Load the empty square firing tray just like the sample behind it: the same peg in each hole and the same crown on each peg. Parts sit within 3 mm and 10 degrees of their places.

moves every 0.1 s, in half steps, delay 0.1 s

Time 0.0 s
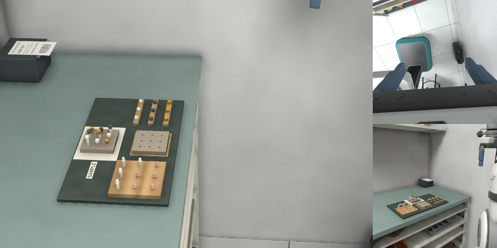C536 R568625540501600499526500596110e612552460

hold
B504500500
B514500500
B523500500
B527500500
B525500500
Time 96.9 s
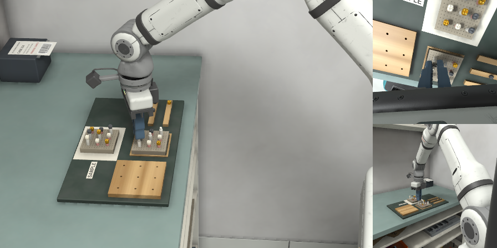C536 R471691505500600500472500596009e543581475

R500514500
R500510500
hold
hold
R500502500500500500504
hold
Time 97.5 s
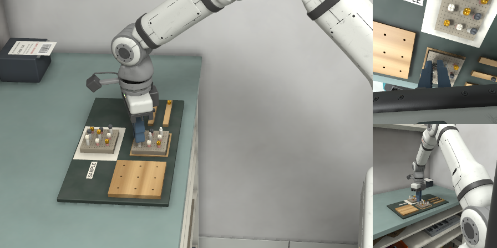C536 R471693505500600500472500596009e542582476

hold
hold
hold
hold
hold
R500486500
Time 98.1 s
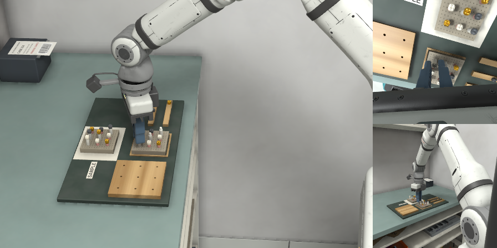C536 R471693505500600500472500596013e542582476

R502474504
R506476525
R510486551501498499500
R511492576
R516494591500498500500
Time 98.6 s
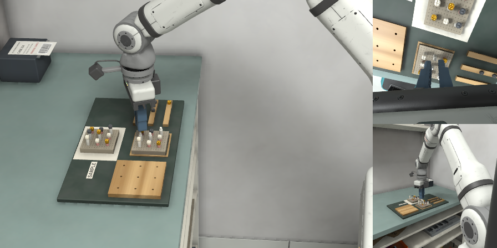C536 R472688513500600500471500596013e543581478

R517498598500498500500
R517504598500496500500
R516512589
R514516573
R507512542
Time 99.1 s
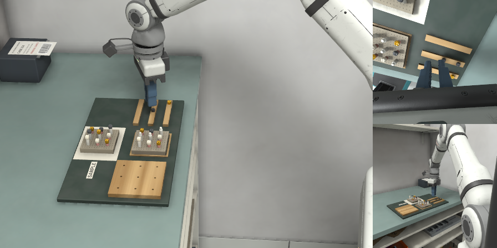C536 R476690538500600500469501595013e544587490

R502504513
R500498500
hold
R500502500500498500504
R499518499
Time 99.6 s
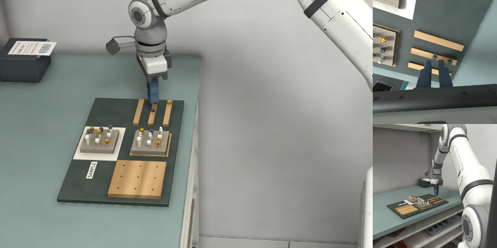C536 R477691541500600500469500595013e544589493

R499534499
R501536499
R501526499
R500510500
hold
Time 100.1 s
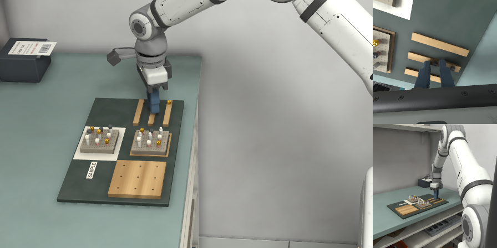C536 R477698541500600500468500595017e542592495

hold
hold
R500500500500500500490
hold
hold
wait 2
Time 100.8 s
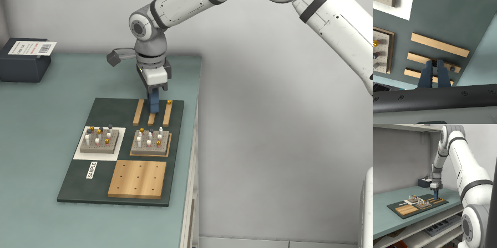C536 R477698541500600500468500595009e542593495

R500500500500500500497
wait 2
R501482499
R501464496
R498456479500502500500
R492460459
R487474435500502500500
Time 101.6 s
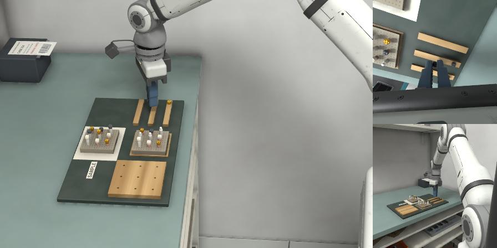C536 R476691538500600500469500595009e544589493

R486488421500502500500
R485498417500504500500
R486504418
R488508425500502500500
R488510437500502500500
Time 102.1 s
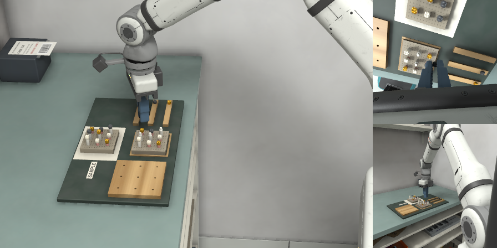C536 R472689517500600500471500596009e543583482

R493506463
hold
hold
R500500500
hold
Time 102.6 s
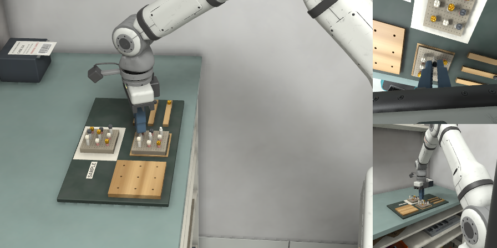C536 R471690511500600500472500596009e543582478

R500504500
R501508501
R501512501
R500514500
hold
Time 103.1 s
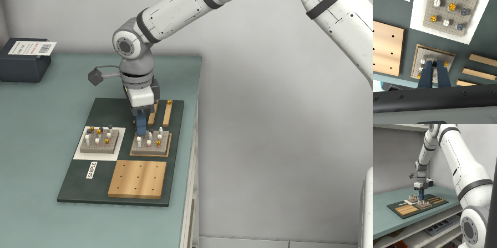C536 R471692511500600500472500596009e542583478

hold
R500502500
R500502500500500500504
hold
hold
hold
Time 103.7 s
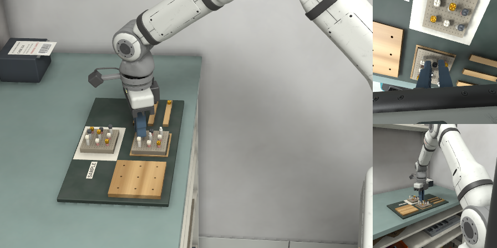C536 R471693511500600500472500596013e541583478

hold
hold
R500486500
R502474504
R509476520
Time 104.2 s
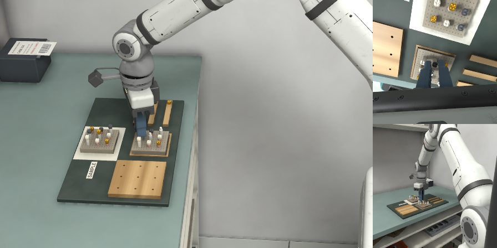C536 R471692511500600500472500596013e542583478

R517484540
R525490564500498500500
R531492578
R532496582500498500500
R532498582500498500500
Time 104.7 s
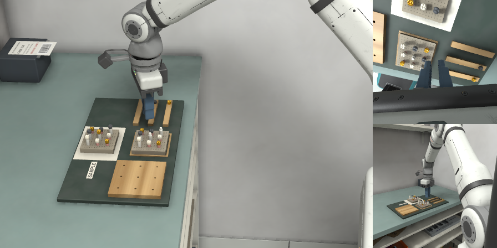C536 R476688523500600500471500596013e546582484

R534502581500498500500
R532506580500498500500
R528512573
R525516561501498499500
R515512536
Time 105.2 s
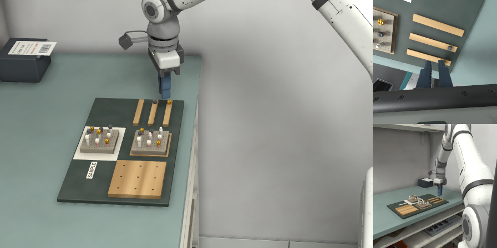C536 R485689545500600499470500595013e549586495

hold
hold
hold
R500518497500500500504
R498536496
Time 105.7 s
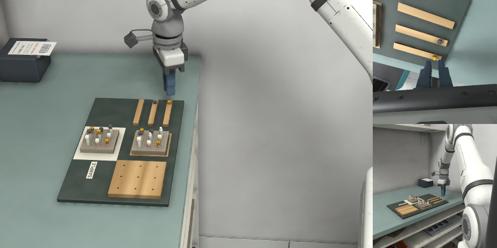C536 R487691550501600500469500595013e549588497

R499536499
R500524500
R501512499
hold
hold
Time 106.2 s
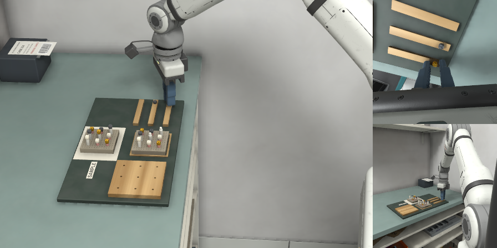C536 R486698549501600500469500595017e547590499

hold
hold
hold
R500500500500500500490
hold
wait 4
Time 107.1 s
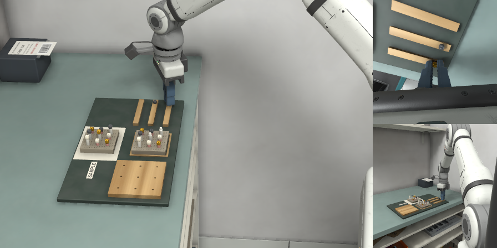C536 R486698549501600500469500595009e547591499

R500498500500500500497
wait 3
R500482500
R498464496
R495456473
R487460444500502500500
R479474417
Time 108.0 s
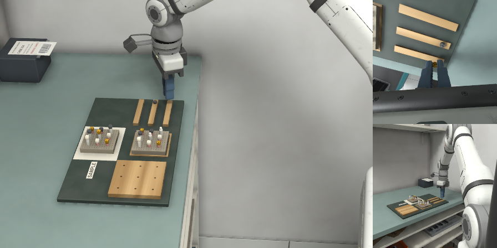C536 R486692547500600500469500595009e548587496

R474488402500502500500
R474498396
R475504395499502501500
R477508405499502501500
R480510421500502500500
